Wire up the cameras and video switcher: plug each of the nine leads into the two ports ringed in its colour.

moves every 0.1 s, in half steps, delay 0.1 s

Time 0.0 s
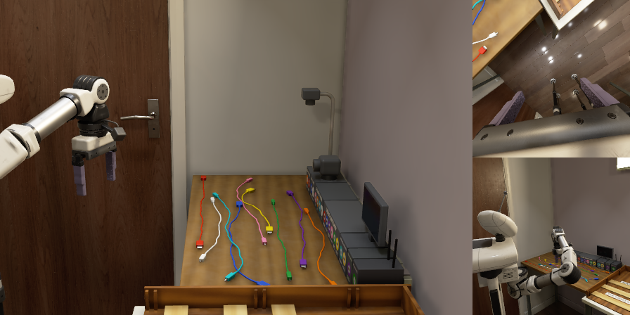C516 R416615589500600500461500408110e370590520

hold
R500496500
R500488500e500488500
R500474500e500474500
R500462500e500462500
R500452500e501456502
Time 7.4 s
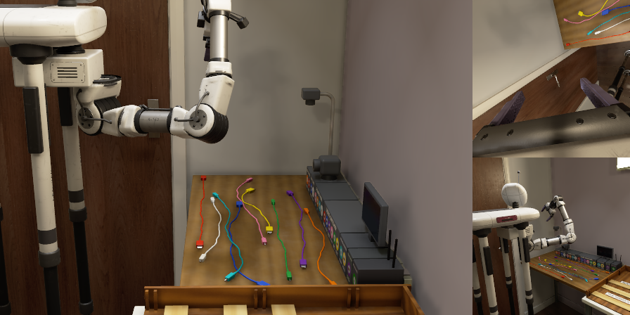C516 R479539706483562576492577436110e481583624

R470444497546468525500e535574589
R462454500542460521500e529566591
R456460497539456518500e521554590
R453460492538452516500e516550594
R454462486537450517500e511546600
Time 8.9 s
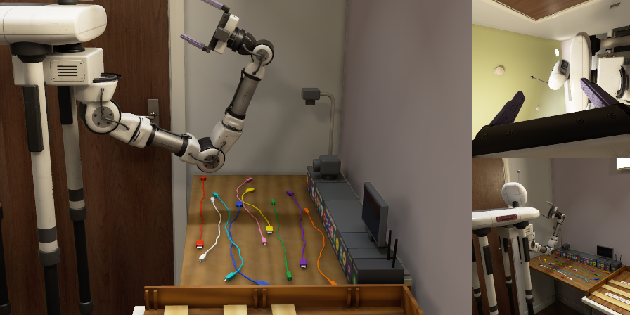C516 R467520688411454499454588510110e479625698

R565546487526450538500e423548577
R568554495524452539500e417546571
R568558500523454540500e415542565
R566554499523460540500e418528561
R559538484525472541500e427506565
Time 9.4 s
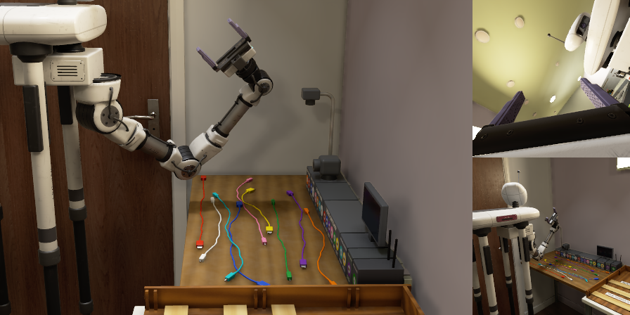C516 R485534686443433453424565501110e459638717

R550514459528488541500e441474572
R539494431529502543500e458444576
R533488409531512546500e470422576
R532500397531516549500e474410571
R538520398530514555500e475400565
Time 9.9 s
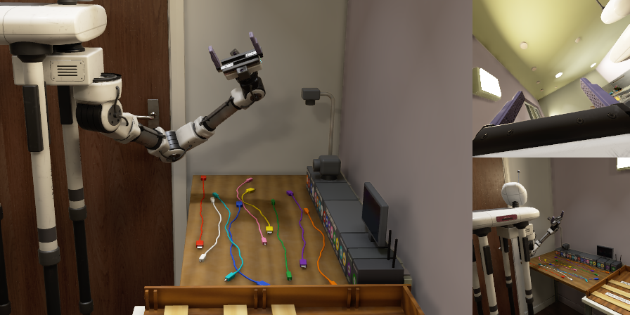C516 R496536670471432432405529512110e445630736

R545542406530508559500e469398560
R551568419532502562500e465402550
R555592433533498567500e463400542
R559616451532494574500e458394538
R563636472530488582500e457398529
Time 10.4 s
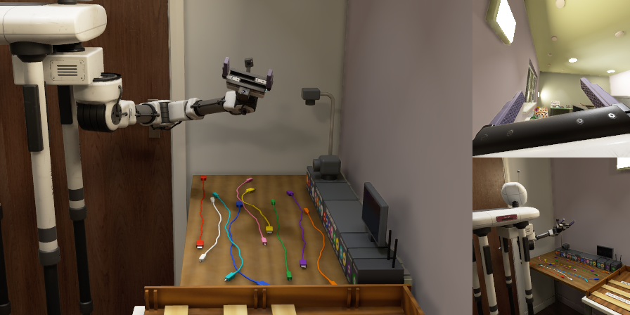C516 R509553648503447415406469516110e437604750

R568652495526482595500e457400522
R571666515521474609500e462398512
R567672531516466615500e471410506
R558658539512462606500
R542634537514462586500
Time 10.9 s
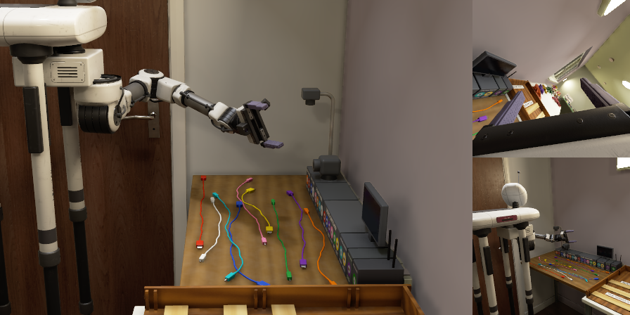C516 R526595650552493415471405490110e427580755

R531620530519466568500
R521600527526472552500
R514586522532478536500
R509576518539486525500e525500491
R505566516542494518500e526510493
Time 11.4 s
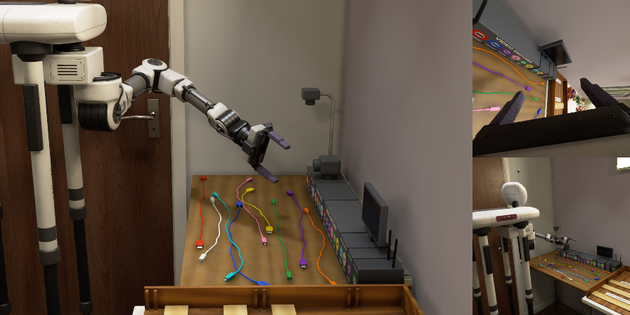C516 R533623657565540436525409468110e430571753

R503558517545500512500e526508493
R499550517547506508500e526510493
R496544517548510505500e529508489
R495538518546512506500e529510489
R493534519545514507500e527512490
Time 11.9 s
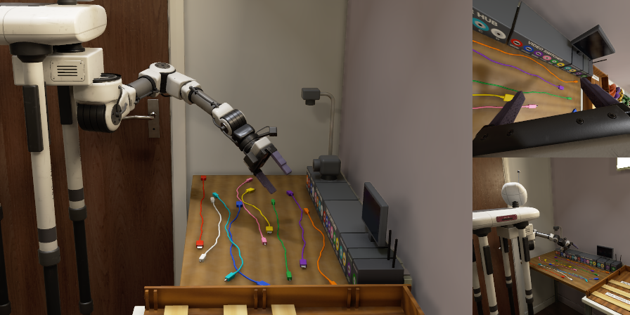C516 R533637662559568457529432433110e437574751

R489528516540516508500e524514492
R489524516538516507500e524512490
R489522516536516508500e522508491
R486520516534516509500e521512492
R485514514531516509500e521506489
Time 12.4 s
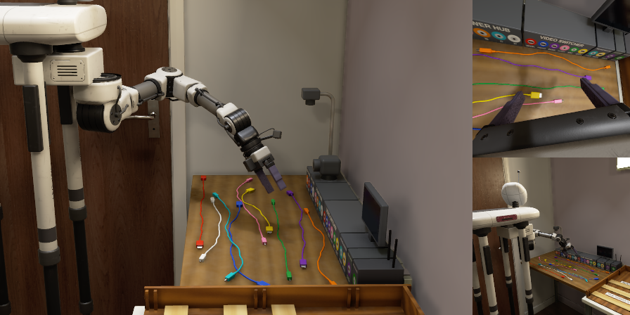C516 R530644666549584477521463410110e443577749

R485512514527514509500e518506491
R486510516524514508500e513510494
R488508515522512510500e515510493
R489506512520512509500e515504490
R489504509517510508500e514502492
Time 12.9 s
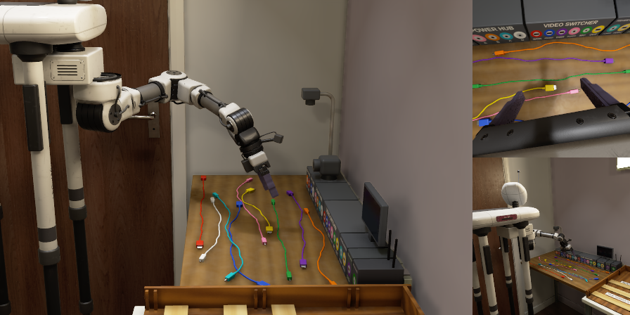C516 R526647670540591492510486401110e447579747

R489502509516510507500e510502494
R491502508513508506500e506504499
R492502505509506504500e507506496
R495500503507504503500e505500497
R497502502505504504500
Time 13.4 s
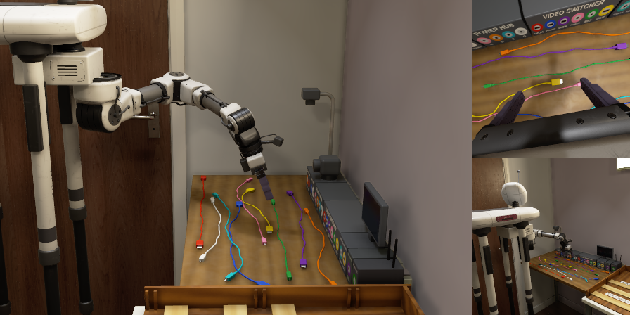C516 R524648672536593499504498400110e450580745

R499500503
hold
hold
hold
R502504499500510500460
R503510498500524500460
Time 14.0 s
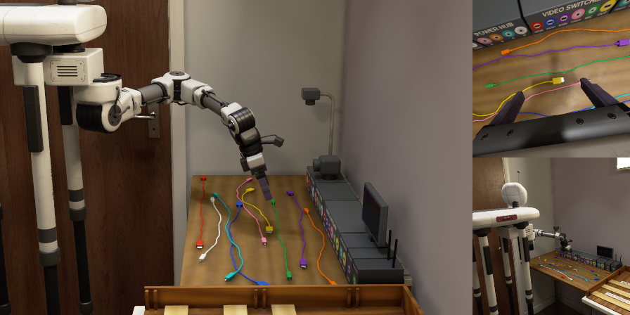C516 R524648673534594501502500400110e450580745

R503514498500532500460
R503514498499536498500
R503514498499538498460
R503514498500538500460
R503514498500536500460
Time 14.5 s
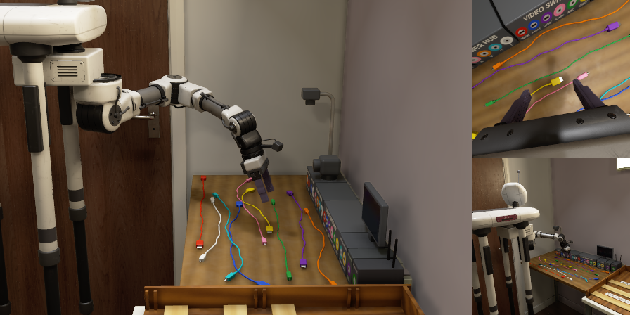C516 R525651672533594491474500404076e447583747

R503514498500536500464e493506504
R503514498500538500500e497504502
R502514496500538500500e495506503
R502514496500538500500
R501516497500538500500
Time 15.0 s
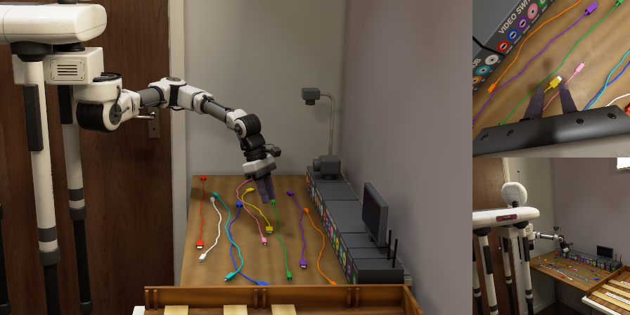C516 R525655671528594480443500418029e446585748

R502514499500538500500
R502514499500536500500
R501514497500536500500
R501514497499538498500e505510497
R502514499499538498500
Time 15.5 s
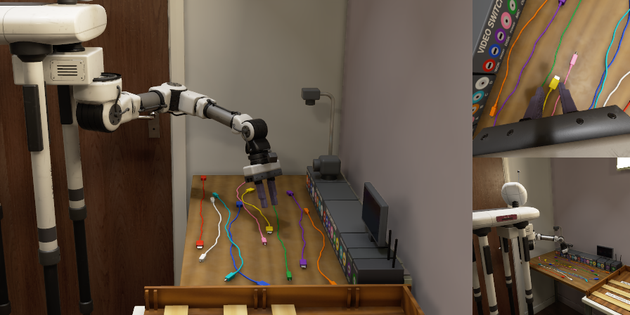C516 R526658671520594471418500442029e447590747

R502514499500538500500
R502514499500538500500
R500514500500538500500
R500514500500538500500
R500514500500536500500
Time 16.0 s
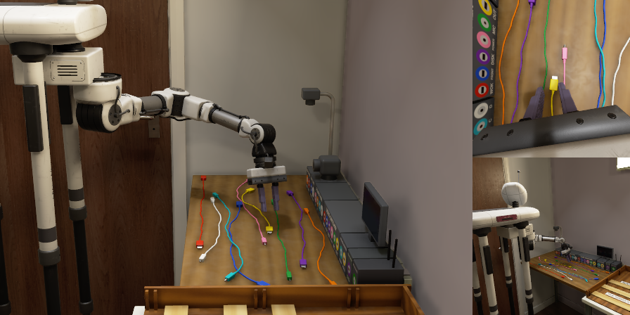C516 R526662670509593466403500474029e449594746

R501512502500532500500e515504490
R502510499500528500500
R500506500500518500500
hold
hold
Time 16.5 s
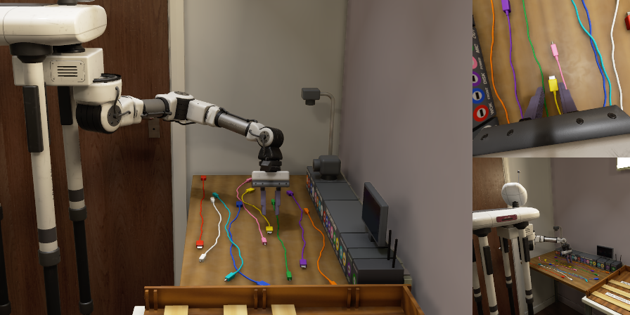C516 R526665670500593464400500500029e453596743

hold
hold
R498516497500502500500
R497534495502504499500
R499548494500504500500
R500552496500504500500
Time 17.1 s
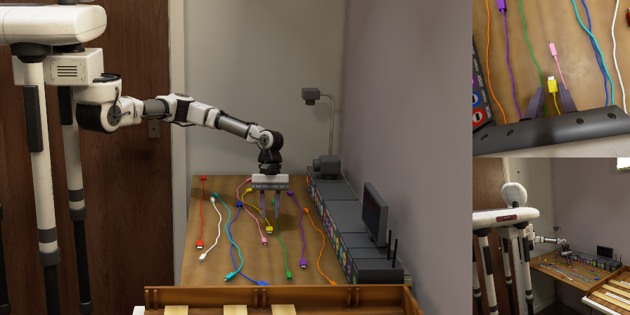C516 R526669670499593464400500502029e453598743

R499544498e505520492
R498532501e504508495
R500516500e501506497
Re502502499
R500506500501500502471
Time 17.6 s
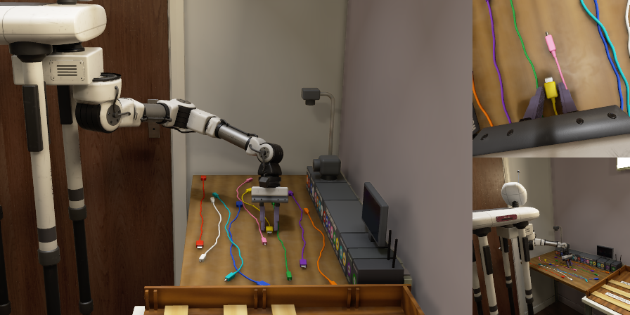C516 R526677669499593464400500504029e454603741

hold
hold
hold
hold
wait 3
R499490498
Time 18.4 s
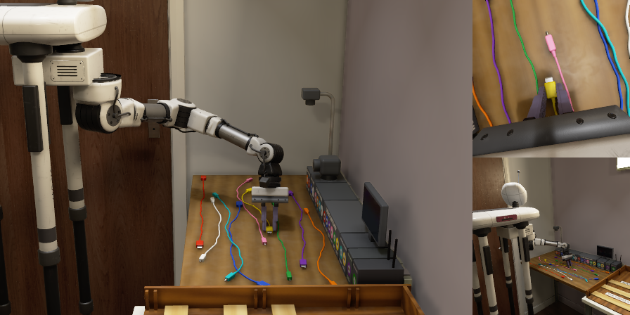C516 R526677669498594465400500504020e454602741

R501470494500498500500
R502450477499488498500
R504446457500476500500
R504460443500468500500
R507478436500462500500e524482485
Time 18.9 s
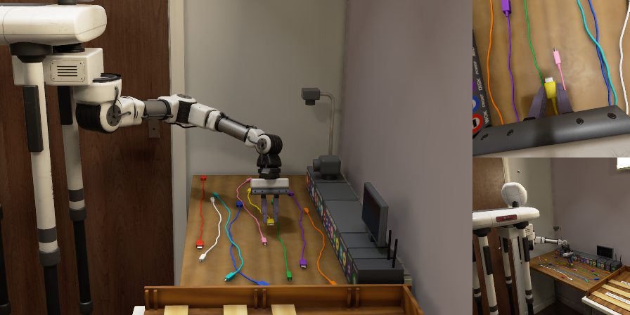C516 R526668663503594465400500492020e455599741

R506486435500462500500e528484480
R506488435500462500500e529482479
R506488435499462498500e532486475
R506488435497460499500e534488472
R506488435498460501500
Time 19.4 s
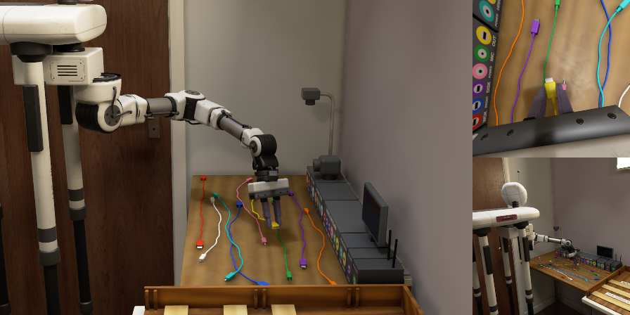C516 R527664646515594468409500459020e462594736

R507490436500462500500
R510490437500462500500
R513490438500460500500
R516492438500460500500e544492446
R519492441499462498500
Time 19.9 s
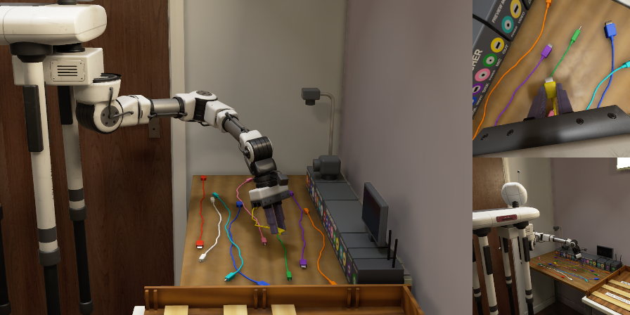C516 R530662629525594475429500429020e473593725

R523494443499462498500
R527496445500462500500
R534498448500462500500
R541500453500460500500e535500431
R546502457499460498500e533498428
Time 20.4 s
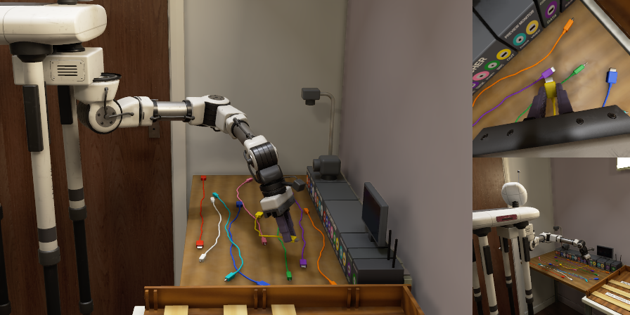C516 R537661615532594485458500409020e483593709

R550504459499462498500
R553504464500462500500
R555508470500462500500
R558520476499468498500
R559530482499474498500
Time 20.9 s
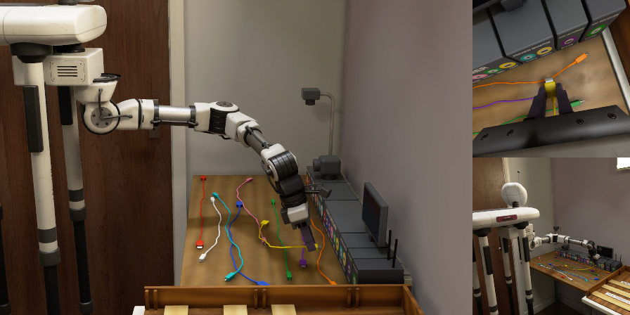C516 R549662605535594496489500401020e490594689

R549532491500484500500e507512451
R534530498
R520518502
R510508501
hold
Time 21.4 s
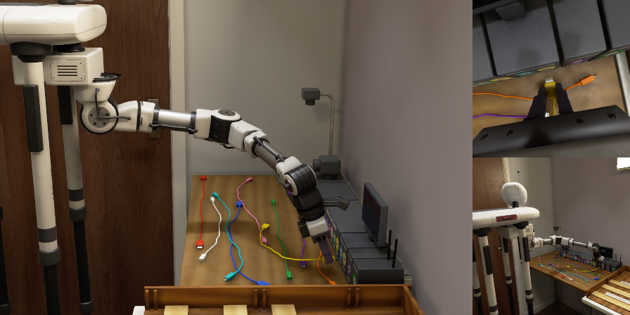C516 R560669603535594501502500400020e492598678

hold
hold
R501500502
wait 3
R508500502500498500500
R515500502
R517500501
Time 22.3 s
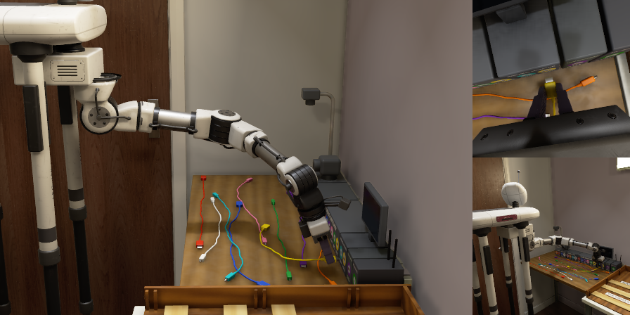C516 R561669603535594501502500400020e492598678

R514500500
R512500500
R512500500
R512500500
R514500500499500498500
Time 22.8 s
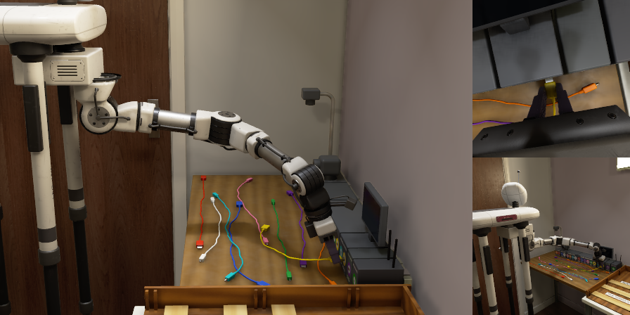C516 R565669603535594501503500400020e492599675

R520502502500500496500
R524502501500500493500
R520502502
hold
hold
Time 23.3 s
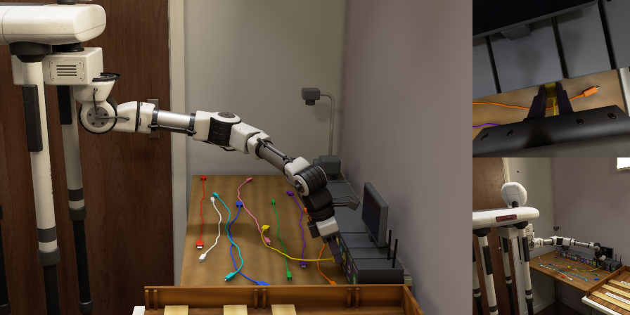C516 R566669603535593501502500400020e492599674

hold
R507502500498500497500
R502500499500500500510
R500500500500500500509
hold
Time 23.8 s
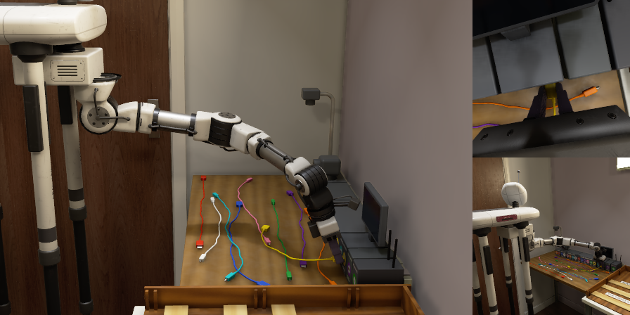C516 R566669603535594501502500400020e492599674

hold
R499498498
R494486499
R489470502500498500500e501476513
R477458519500490500500
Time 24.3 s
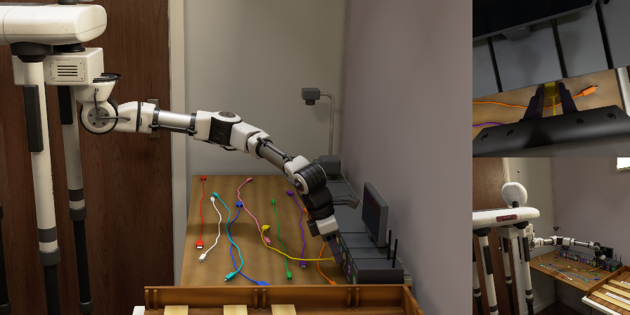C516 R566667603536593501503500400029e492599675

R467458537500480500500
R460472556500472500500
R459488566500466500500
R459498573501464502500e486492561
R457500574499464503500e485494559
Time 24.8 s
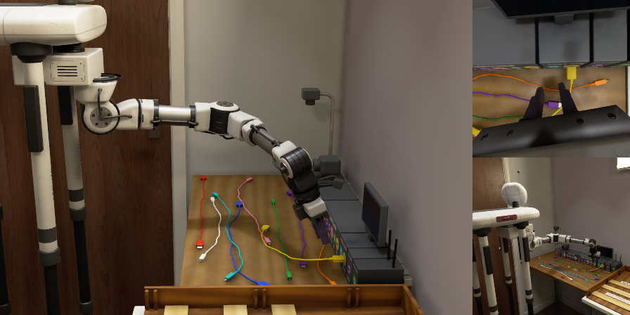C516 R557660616535593509525500403029e491594687

R457500574500462500500e482496558
R456500573500462500500e482498554
R456502573501464502500e481500549
R457502574501464502500e478502552
R456502573500464500500e475504554
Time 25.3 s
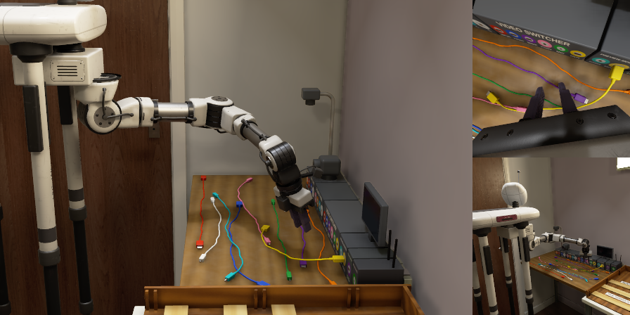C516 R545660636530593520556500417029e486593702

R456502573500462500500e474502552
R456504573501462502500
R456506573501464502500
R455510571499464503500
R455512571500464500500e466508547
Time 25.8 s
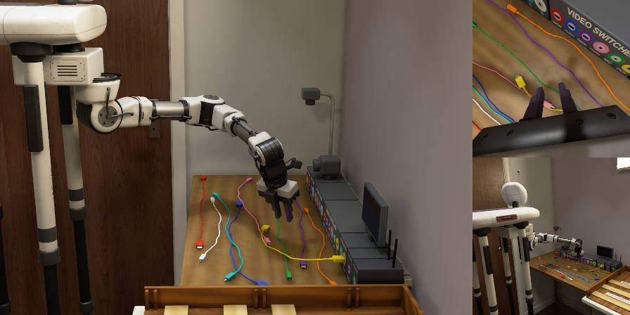C516 R534661655522593528580500440029e479594716

R458514569500464500500e465506546
R460516565500466500500e466510540
R468516551501474502500e471512532
R477512535501482502500e479508523
R487506517
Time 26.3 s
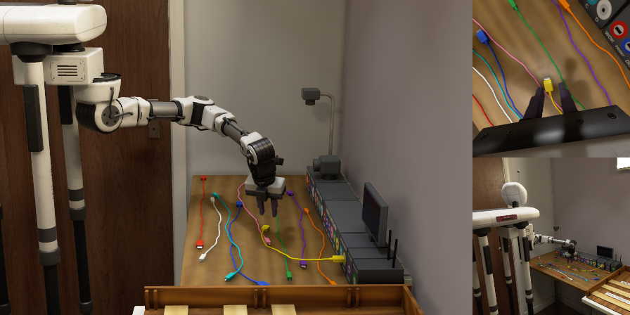C516 R524665671513593533594500465029e470597728

hold
R500500500500500500500
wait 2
R500514500500502500500
R499528498500504500500
R497540499500504500500
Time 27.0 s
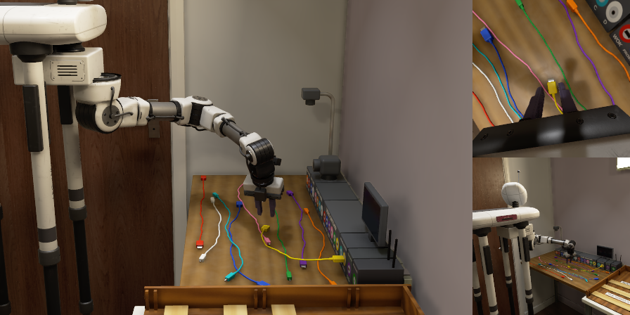C516 R523666673512594533594500467029e468598729

R497544499500504500500
R498540501e499514498
R500526500
R500514500
hold
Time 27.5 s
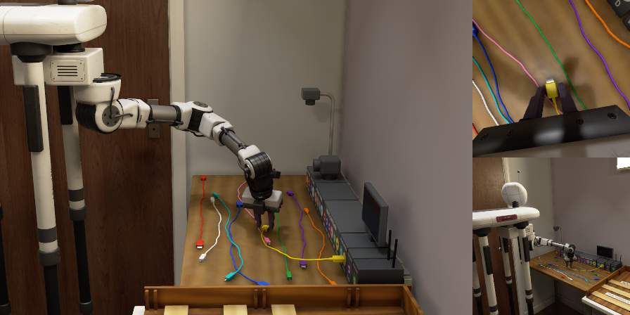C516 R523676673512593533594500465029e468602729

hold
R500498500500500500471
hold
hold
hold
hold
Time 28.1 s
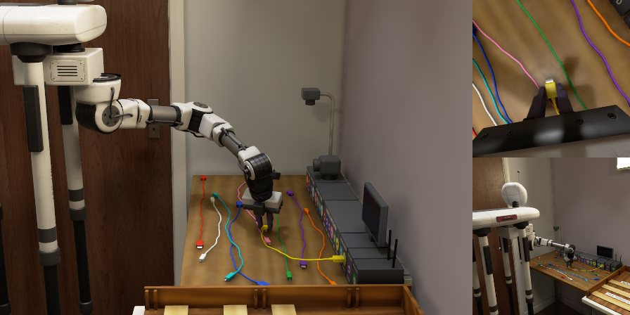C516 R523676673512594533594500465020e468603729

hold
R499484498
R499464494500502500500
R492448476500512500500
R485446453500522500500e515466490
R479458433500532500500
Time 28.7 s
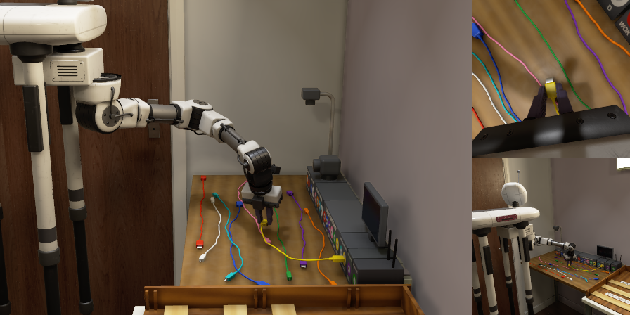C516 R522670670514594533592500461020e468600729

R477474425501536502500
R482484422500538500500
R491486425500538500500e528490466
R501488431500538500500e526488467
R512490436500538500500e525484468
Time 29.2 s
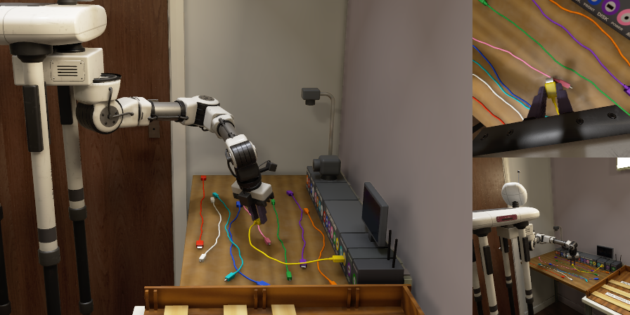C516 R517662652524593527575500434020e475596722

R529494444500538500500
R545496451500538500500
R561496457500538500500
R572498464500540500500
R580500469499540498500e515492474
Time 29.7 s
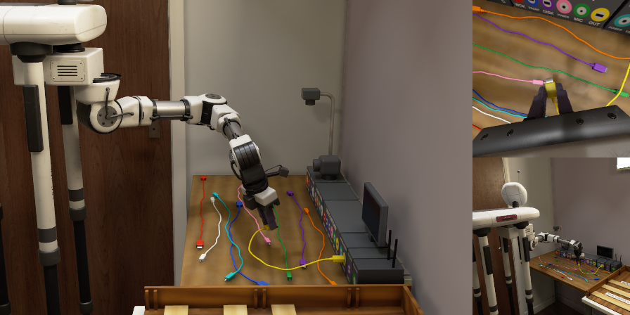C516 R526661637531593518548501412020e481593713

R582500470497538499500e515492472
R583500471499538498500e514498473
R582504472500538500500e514502470
R579514479500532500500e515508467
R573524485499524498500e511518469
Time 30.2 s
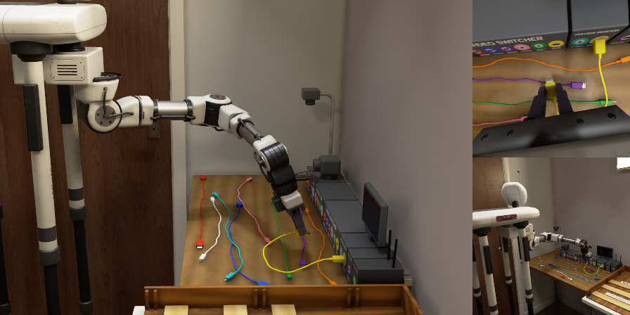C516 R547661628535594505514500401020e485592705

R554530492499514498500e509522473
R537530498e506516480
R520520502
R510508501
hold
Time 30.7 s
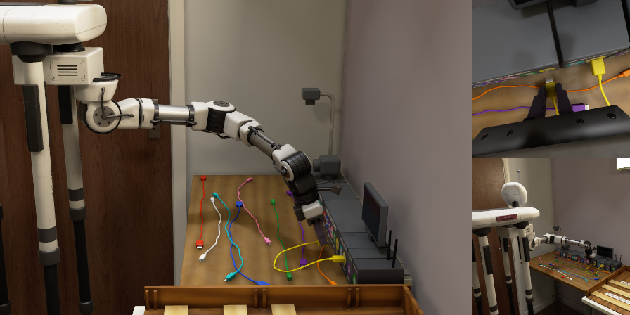C516 R560668626535594501502500400020e487596699

hold
hold
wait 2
R506500499500502496500
R512502497499502491500
R513502499
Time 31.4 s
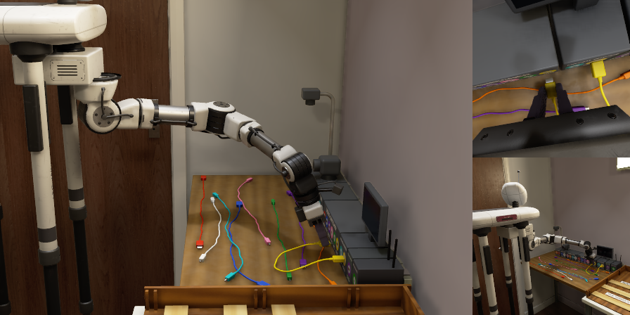C516 R561668626538593500502500400020e487596698

R513502501
R513500501
R512500500
R512498500
R514500500
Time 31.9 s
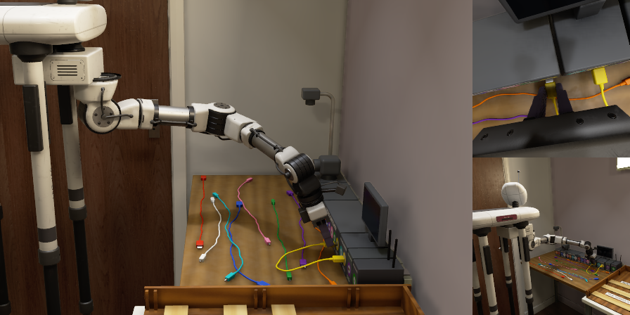C516 R564668626539592500502500400020e487597697

R519502500500500496500
R522502501500500493500
R519502500
R514502500
hold
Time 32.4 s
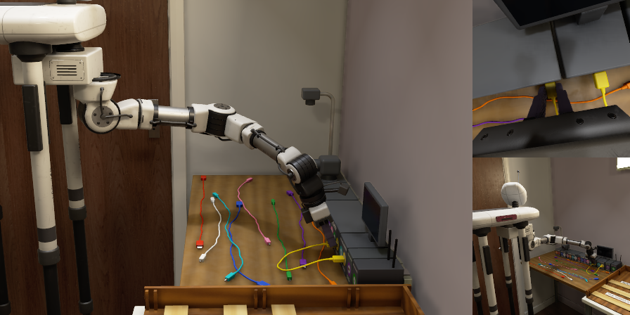C516 R566668626539592501502500400020e488597696

hold
R507502500
R502500499499500498510
R502500499500500500509
hold
R502500499
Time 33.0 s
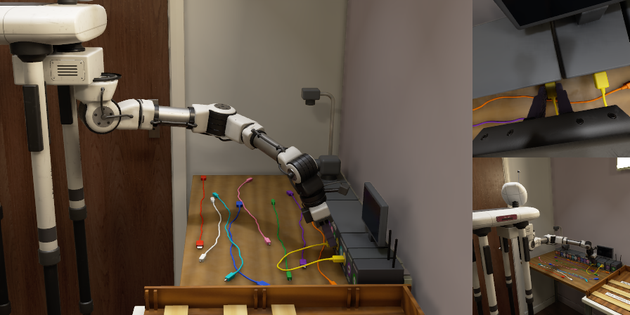C516 R566668626539592501502500400020e488597696

hold
hold
R498498501
R493484500
R486466504498498501500e498474515
R473458521497488499500
